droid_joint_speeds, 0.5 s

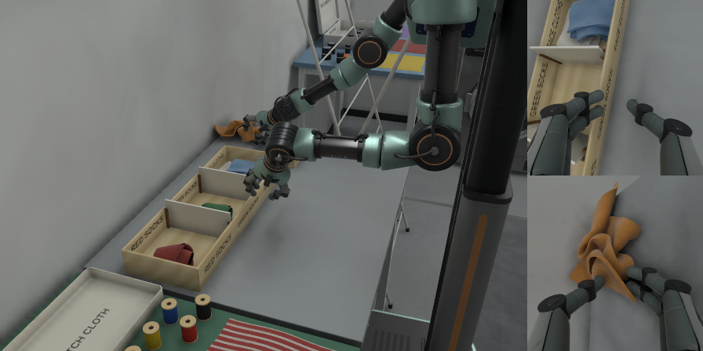R joints 24 -2 31 -77 -24 -108, 629 -308 34, 69 -37 -62, -68 -5 -73, 26, tips 0 -22 144, 12 23 146, -12 21 145. L joints -12 6 99 32 -67 -5, 426 170 107, 33 -41 -85, -94 -8 -33, 30, tips 0 24 146, 12 -23 147, -12 -23 147. Torso joints 940. Base. Camera 76 1242 800, 27 -83 -50, -95 -30 -1

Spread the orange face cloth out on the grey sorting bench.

[0.00, 0.00, 0.04, 0.32, -0.03, -0.31, 0.95, 0.000, 0.010, 0.000, 0.000, -0.012, -0.001, 0.000, -0.013, -0.001, 0.00, 0.00, 0.00, 0.00, 0.00, 0.00, 0.76, 0.000, 0.000, 0.000, 0.000, 0.000, 0.000, 0.000, 0.000, 0.000, 0.000, 0.000, 0.000, 0.000]
